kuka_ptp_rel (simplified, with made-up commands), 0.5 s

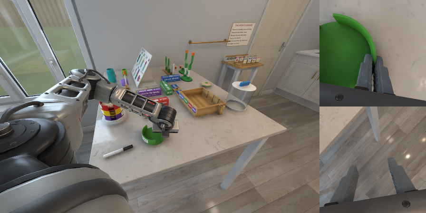R joints 105 45 -100 85 -86 64 14, 593 -208 1114, 43 21 -88, 44 -90 0, 50. L joints 81 63 -107 118 -133 76 108, 424 324 910, 33 30 -89, 67 -74 0, 5. Torso joints 478. Base. Head 43 36. Camera 104 60 1367, 60 56 -58, 68 -73 0

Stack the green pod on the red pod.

R: PTP_REL {A1 -0.52, A2 0.12, A3 0.03, A4 0.26, A5 -0.46, A6 -0.39, A7 0.20}
L: PTP_REL {A1 10.76, A2 5.86, A3 6.57, A4 6.37, A5 12.04, A6 9.31, A7 -9.48}
L: GRIP(0.0)
SET_torso({t1 4.4})
